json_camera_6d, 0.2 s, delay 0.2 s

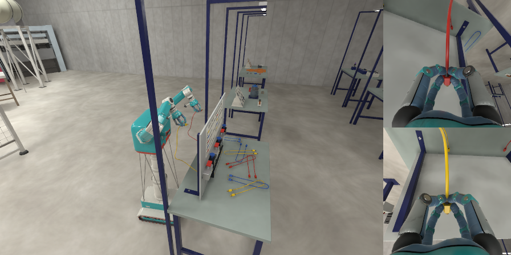R -69 -23 1501, 53 80 28, 76 -59 26, 13, tips 0 -10 121, 9 0 121, 0 17 123, -17 0 123. L 68 -167 1846, 50 75 43, -64 -1 76, 13, tips 0 10 121, 10 0 121, 0 -17 122, -17 0 122. Base. Camera 1230, -2 -88 -48
{"right": {"position": [-0.069, -0.023, 1.501], "rotation": [-0.375, -0.082, 0.923, 0.764, -0.592, 0.257], "gripper": 0.013, "thumb": [0.000, -0.010, 0.121], "index": [0.009, 0.000, 0.121], "middle": [0.000, 0.017, 0.123], "ring": [-0.017, 0.000, 0.123]}, "left": {"position": [0.068, -0.167, 1.846], "rotation": [-0.576, 0.664, -0.477, -0.644, -0.010, 0.765], "gripper": 0.013, "thumb": [0.000, 0.010, 0.121], "index": [0.010, 0.000, 0.121], "middle": [0.000, -0.017, 0.122], "ring": [-0.017, 0.000, 0.122]}, "base": [0.000, 0.000, 0.000]}

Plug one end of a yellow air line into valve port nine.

{"right": {"position": [-0.055, -0.118, 1.438], "rotation": [-0.624, 0.109, 0.774, 0.423, -0.785, 0.452], "gripper": 0.000, "thumb": [0.000, 0.009, 0.108], "index": [-0.017, 0.000, 0.101], "middle": [0.000, -0.014, 0.101], "ring": [0.014, 0.000, 0.101]}, "left": {"position": [0.046, -0.258, 1.787], "rotation": [-0.767, 0.607, -0.209, -0.291, -0.039, 0.956], "gripper": 0.000, "thumb": [0.000, -0.008, 0.109], "index": [-0.019, 0.000, 0.100], "middle": [0.000, 0.014, 0.101], "ring": [0.014, 0.000, 0.101]}, "base": [0.000, 0.000, 0.000]}
